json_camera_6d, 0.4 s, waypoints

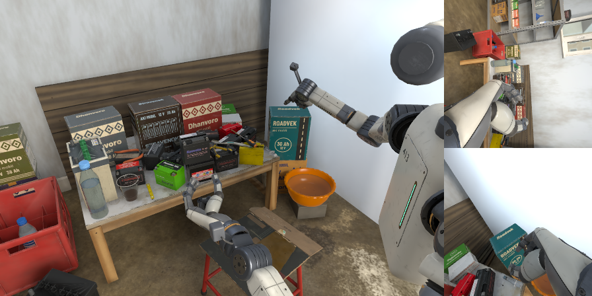R 292 -198 1254, -43 26 86, 82 -28 50, 17, tips 15 24 124, 16 69 125, 6 44 75, -10 40 67, -22 39 60. L -42 80 702, 1 -79 61, 88 -28 -38, 39, tips 15 -20 124, 24 -74 125, 6 -74 125, -10 -40 66, -21 -39 60. Camera 1107, -3 -86 -51
{"right": {"position": [0.292, -0.198, 1.254], "rotation": [-0.368, -0.925, 0.092, 0.823, -0.278, 0.496], "gripper": 0.017, "thumb": [0.015, 0.024, 0.124], "index": [0.016, 0.069, 0.125], "middle": [0.006, 0.044, 0.075], "ring": [-0.010, 0.040, 0.067], "little": [-0.022, 0.039, 0.060]}, "left": {"position": [-0.042, 0.080, 0.702], "rotation": [-0.472, -0.542, -0.695, 0.881, -0.280, -0.380], "gripper": 0.039, "thumb": [0.015, -0.020, 0.124], "index": [0.024, -0.074, 0.125], "middle": [0.006, -0.074, 0.125], "ring": [-0.010, -0.040, 0.066], "little": [-0.021, -0.039, 0.060]}}

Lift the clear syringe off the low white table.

{"right": {"position": [0.295, -0.109, 1.306], "rotation": [-0.369, -0.925, 0.091, 0.822, -0.279, 0.496], "gripper": 0.017, "thumb": [0.015, 0.024, 0.124], "index": [0.015, 0.069, 0.125], "middle": [0.006, 0.043, 0.075], "ring": [-0.010, 0.040, 0.067], "little": [-0.021, 0.039, 0.060]}, "left": {"position": [-0.038, 0.169, 0.754], "rotation": [-0.472, -0.542, -0.695, 0.882, -0.279, -0.381], "gripper": 0.039, "thumb": [0.015, -0.020, 0.124], "index": [0.024, -0.074, 0.125], "middle": [0.006, -0.074, 0.125], "ring": [-0.010, -0.040, 0.066], "little": [-0.021, -0.039, 0.059]}}
